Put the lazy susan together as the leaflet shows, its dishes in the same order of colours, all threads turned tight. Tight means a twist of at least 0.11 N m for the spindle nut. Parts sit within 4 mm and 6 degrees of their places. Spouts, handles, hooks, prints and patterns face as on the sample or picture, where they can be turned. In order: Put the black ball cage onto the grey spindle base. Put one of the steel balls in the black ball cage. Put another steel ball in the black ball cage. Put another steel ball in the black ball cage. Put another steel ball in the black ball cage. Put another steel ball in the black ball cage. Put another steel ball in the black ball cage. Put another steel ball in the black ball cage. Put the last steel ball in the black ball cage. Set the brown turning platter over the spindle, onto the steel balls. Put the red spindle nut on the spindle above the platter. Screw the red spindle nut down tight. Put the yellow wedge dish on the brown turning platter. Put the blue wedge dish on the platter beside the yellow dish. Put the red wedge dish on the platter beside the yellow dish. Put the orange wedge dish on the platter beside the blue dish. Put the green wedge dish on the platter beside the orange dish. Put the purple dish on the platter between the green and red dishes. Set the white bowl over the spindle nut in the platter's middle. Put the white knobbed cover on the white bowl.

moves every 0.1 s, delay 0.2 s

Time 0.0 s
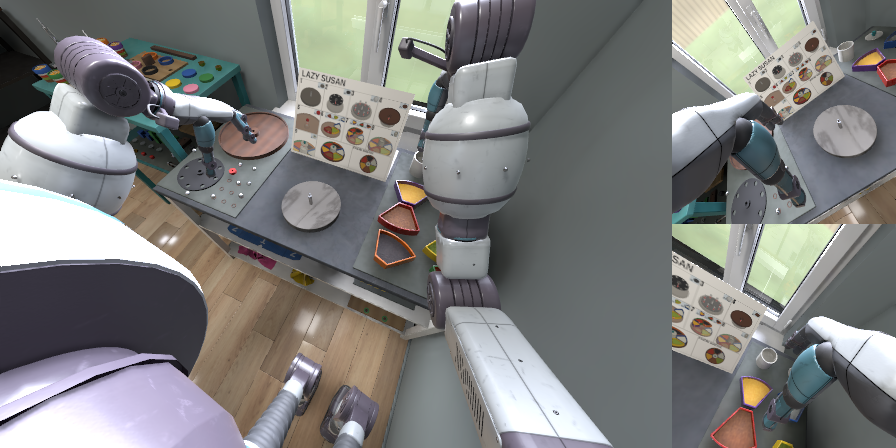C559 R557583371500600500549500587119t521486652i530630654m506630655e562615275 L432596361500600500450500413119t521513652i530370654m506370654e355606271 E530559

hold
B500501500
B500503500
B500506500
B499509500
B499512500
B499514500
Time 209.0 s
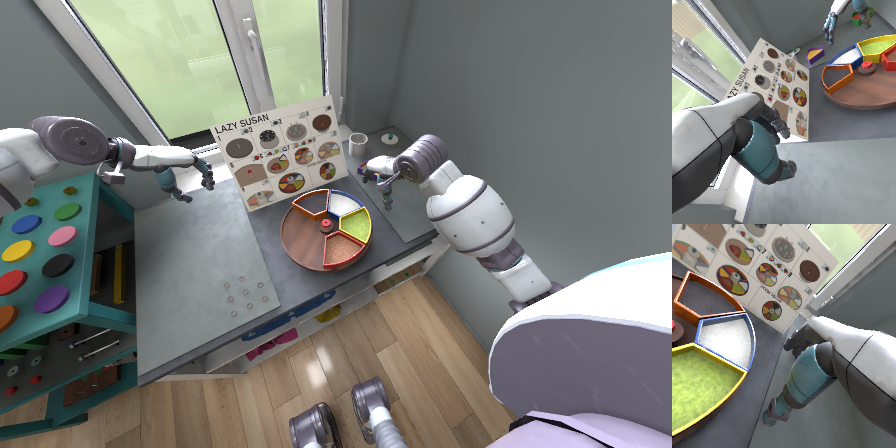C556 R535637376506600505456499590113t522491653i530624655m505625655e617627277 L401615358501600500441501420042t522473653i534411655m509410655e342534236 E478556

R555505507
R555505507500501499500
R555505506
R555506506e520487480
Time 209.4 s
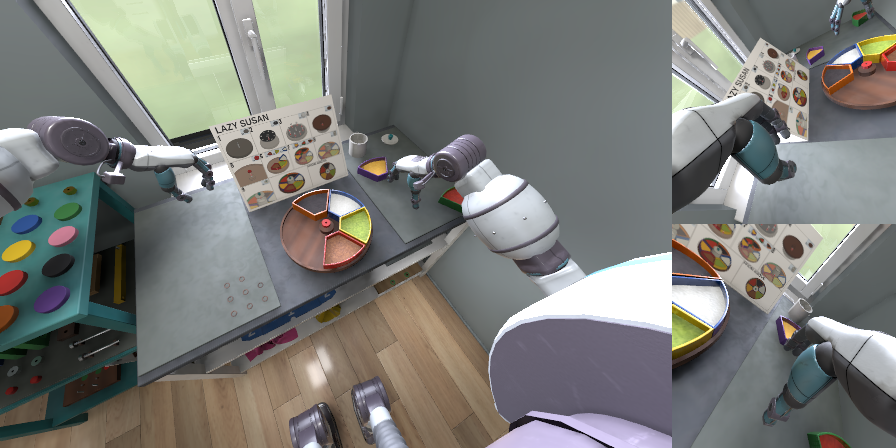C556 R559639379507600505456499590113t522491653i530624655m505625655e631619268 L401615357501600500441501420042t522473653i534411655m509410655e342534236 E478556

R554506507501500499500
R554506507501500498500
R555506507
R555507506500501498500
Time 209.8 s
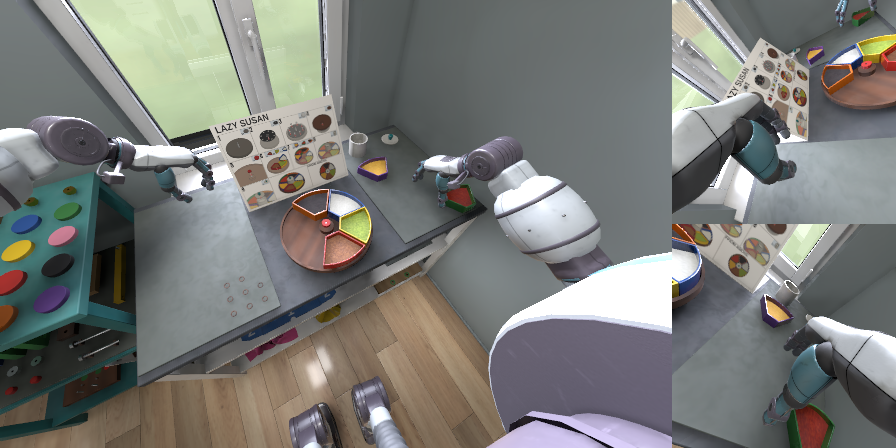C556 R581641382508600505456499590113t522491653i530624655m505625655e640613260 L401615357501600500441501420042t522473653i534411655m509410655e342534236 E478556

R552508506500501498500
R545507506501501498500
R536507505501501498500
R523506502
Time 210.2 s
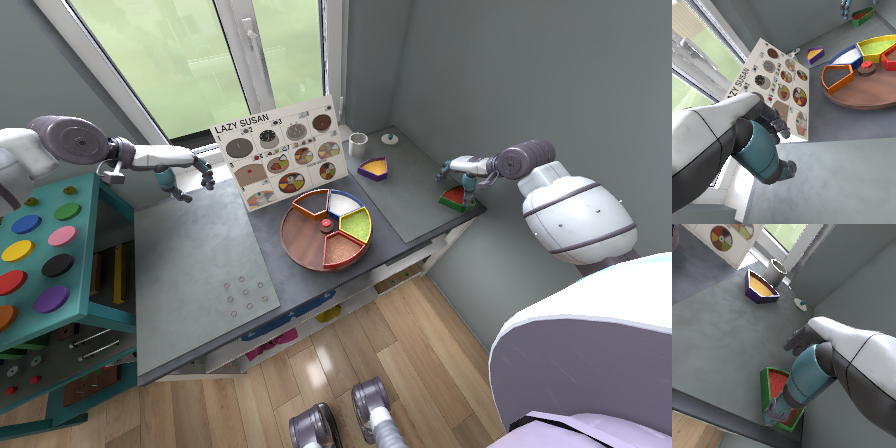C556 R604644385510599506457499590113t522491653i530624655m505625655e646607254 L401615357501600500441501420042t522473653i534411655m509410655e342534236 E478556

R513504501500501498500e499501498
R505503500
R502502501
hold
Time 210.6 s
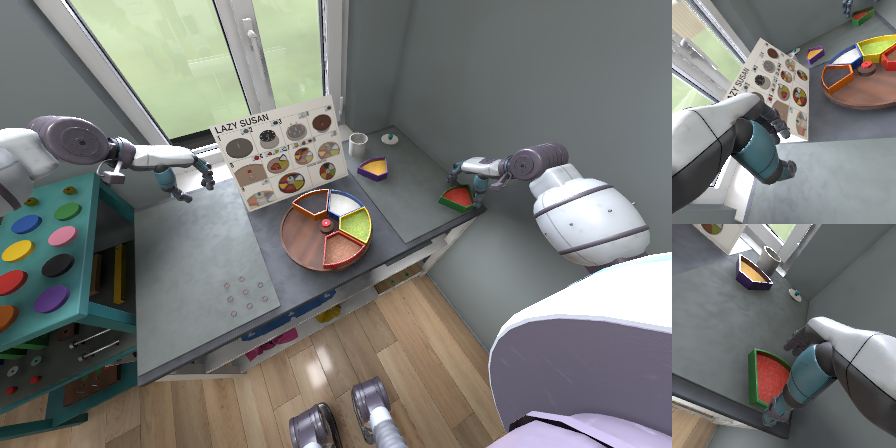C556 R613647386512599506458500591113t522491653i530624655m505625655e648606252 L401615358501600500441501420042t522473653i534411655m509410655e342534236 E478556

R500501500
hold
hold
hold
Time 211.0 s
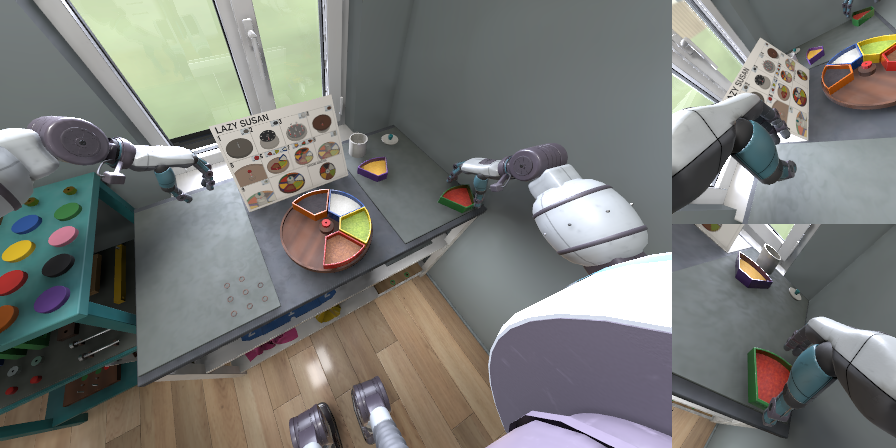C556 R613647386513599506458500591113t522491653i530624655m505625655e647606252 L401615358501600500441501420042t522473653i534411655m509410655e342534236 E478556

R500504499501498499500
R500510497501497499500
R500516497
R500517499t499501500i500499500m500499500
R500514501t499505500i500496500m500496500
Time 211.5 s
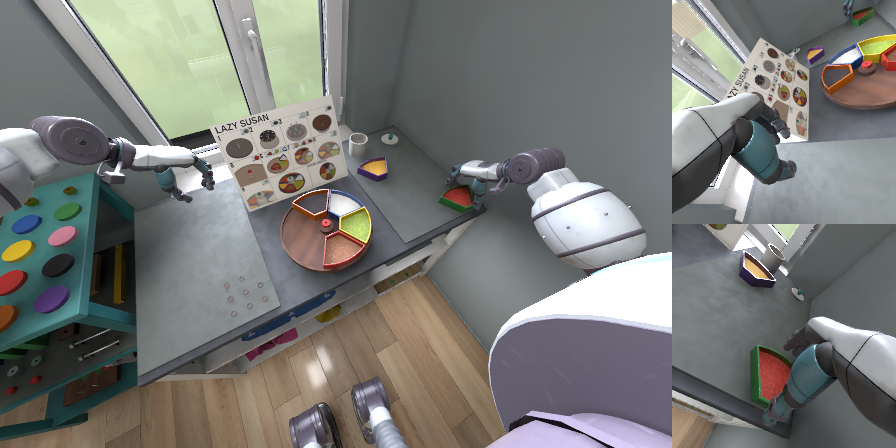C556 R613650385514599507456500590113t522491653i530624655m505625655e647606251 L401615358501600500441501420042t522473653i534411655m509410655e342534236 E478556

R500510501i500496500
R500506500t500504500i500496500m500495500
Rt500504500i500496500m500495500
Rt500504500i500496500m500495500
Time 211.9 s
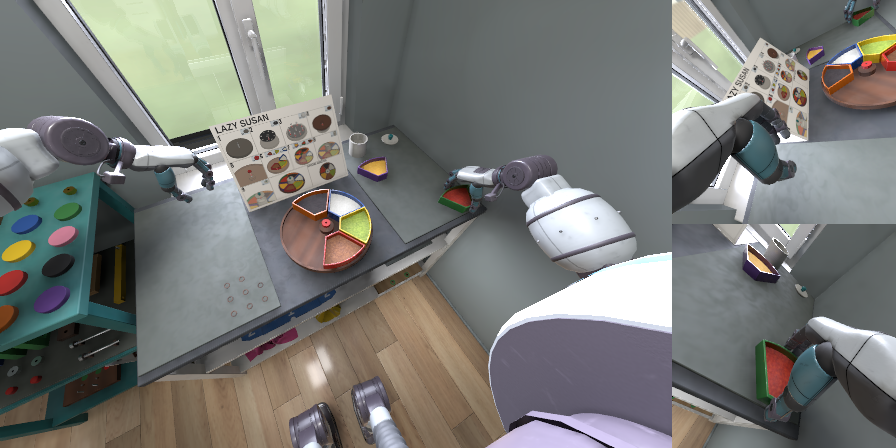C556 R613655386514599507456500590104t521496654i530620655m506621655e646608250 L401615357501600500441501420042t522473653i534411655m509410655e342534236 E478556

Rt500504500i500497500m500495500
Rt500499500i500501500m500495500
Rt500503500i500499500m500499500
Rt500512501i500494501m500498500
Rt500521501i500488501m500495500
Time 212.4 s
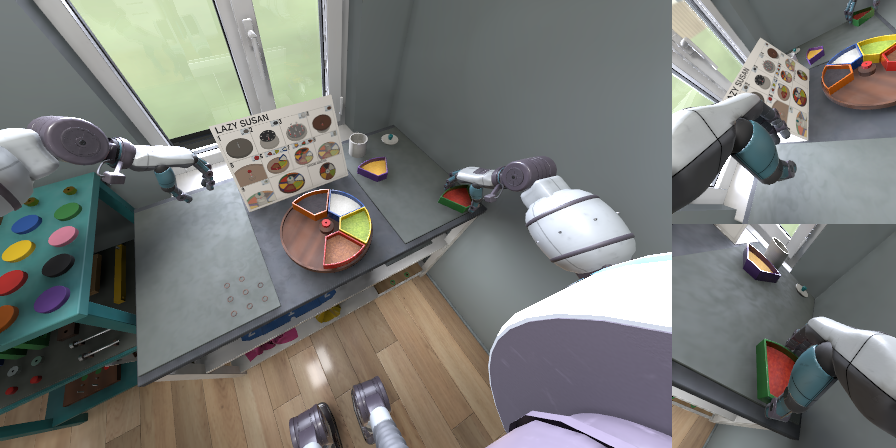C556 R613656385513599507456499590098t521498653i530617655m506615655e646608250 L401615358501600500441501420042t522473653i534411655m509410655e342534236 E478556

Rt500523501i499487501m500493500
Ri499486501m500492500
R500499500
R500494500500499500500
R498489500500497500500
R492480498500492500500
R483474495500487500500
